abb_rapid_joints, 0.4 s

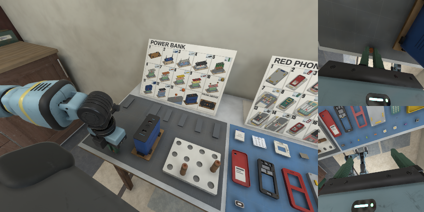R joints 137 70 -80 127 -69 107 -119, 371 -313 228, 0 0 -100, 0 -100 0, 110. L joints 104 75 -87 139 78 -86 69, 340 301 21, -1 1 -100, 7 -100 -1, 12. Torso joints 362. Base. Head 28 43. Camera 203 39 466, 64 34 -68, 47 -88 0
T_ROB_R: MoveAbsJ [137.2,69.9,-79.5,127.3,-68.6,106.9,-118.7], vmax, fine, tool0;
T_ROB_R: g_MoveTo 110.0;
T_ROB_L: MoveAbsJ [104.4,74.5,-86.7,139.2,78.3,-85.8,68.8], vmax, fine, tool0;
T_ROB_L: g_MoveTo 12.5;
Set_torso [361.5];
Set_base [0.0,0.0,0.0];
Set_head [28.1,43.1];

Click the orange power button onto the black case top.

T_ROB_R: MoveAbsJ [137.1,69.9,-79.6,127.3,-68.7,106.8,-118.7], vmax, fine, tool0;
T_ROB_L: MoveAbsJ [112.9,72.4,-83.1,139.0,88.7,-92.1,70.2], vmax, fine, tool0;
T_ROB_L: g_MoveTo 6.9;
Set_base [0.0,-0.2,0.0];
